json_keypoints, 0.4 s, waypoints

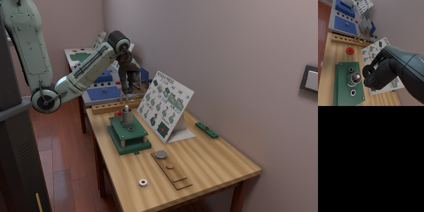R 395 -196 1039, 0 -1 -100, 99 11 0, 30, tips 19 22 148, 19 89 150, 8 54 76, -14 51 68. Base. Camera -500 -677 1397, 86 31 -40, 35 -94 3
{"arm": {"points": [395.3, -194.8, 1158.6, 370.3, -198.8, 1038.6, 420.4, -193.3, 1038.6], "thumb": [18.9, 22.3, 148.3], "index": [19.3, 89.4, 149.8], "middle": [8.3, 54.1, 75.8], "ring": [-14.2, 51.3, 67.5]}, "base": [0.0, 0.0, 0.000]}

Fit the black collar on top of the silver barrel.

{"arm": {"points": [394.8, -187.5, 1097.3, 377.8, -191.0, 977.2, 412.2, -182.9, 977.3], "thumb": [20.0, 35.0, 146.3], "index": [20.8, 76.7, 148.0], "middle": [8.3, 53.8, 76.1], "ring": [-14.3, 51.4, 67.5]}, "base": [-0.2, 0.0, 0.000]}
